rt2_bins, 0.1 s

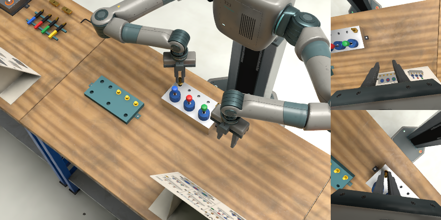R 383 -106 101, 0 0 -100, -62 79 0, 12. L 552 241 213, 0 1 -100, 0 100 1, 48. Base. Camera 1227 569 1701, -37 -34 -86, -62 78 -4

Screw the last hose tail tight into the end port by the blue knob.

0 128 128 126 128 128 128 255 128 128 128 128 128 128 159 128 128 128
